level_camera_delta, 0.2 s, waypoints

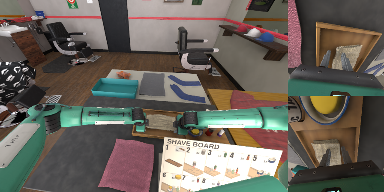R 210 647 410, -12 93 35, -9 34 -93, 34. L 3 651 428, 19 93 32, 10 -34 94, 34. Base. Head -9 41. Camera 695, 0 66 75, 100 0 0

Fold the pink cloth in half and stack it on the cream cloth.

R500482496498500500500 L500481496497500500500 B500500500 E500500
